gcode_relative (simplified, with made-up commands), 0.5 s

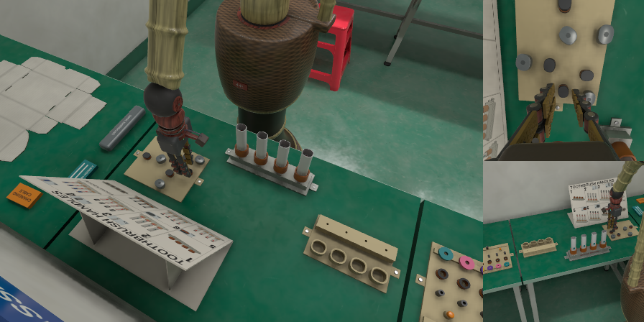R 581 34 53, -1 0 -100, -98 -17 1, 31. Base. Camera 895 424 787, -47 -29 -84, -50 86 -2

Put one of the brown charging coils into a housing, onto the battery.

G91 G1 X-0.2 Y0.3 Z-17.1 A-0.1 B0.0 C1.0 S30.6
